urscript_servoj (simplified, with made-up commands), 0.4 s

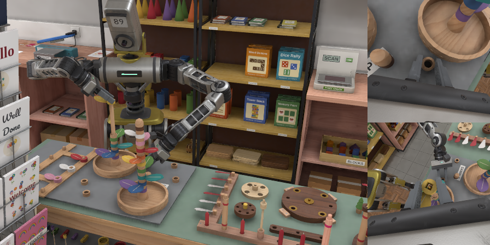R joints 108 32 -88 76 -38 79 -58, 468 -31 1184, -19 70 -69, 97 26 1, 30. L joints 83 46 -106 92 -55 35 -58, 496 91 891, 15 -71 -69, -98 -20 0, 26. Torso joints 414. Base. Camera 2018 259 1800, -91 0 -42, 0 100 0
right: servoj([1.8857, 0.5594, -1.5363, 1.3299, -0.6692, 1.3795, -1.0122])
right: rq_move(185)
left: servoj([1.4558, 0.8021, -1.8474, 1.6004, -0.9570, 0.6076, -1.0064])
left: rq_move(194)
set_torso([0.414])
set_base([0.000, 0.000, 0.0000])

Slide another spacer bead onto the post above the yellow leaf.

right: servoj([1.8340, 0.5906, -1.5807, 1.3960, -0.6871, 1.3038, -1.0536])
right: rq_move(255)
left: servoj([1.4591, 0.8050, -1.8475, 1.6055, -0.9592, 0.6080, -1.0026])
left: rq_move(217)
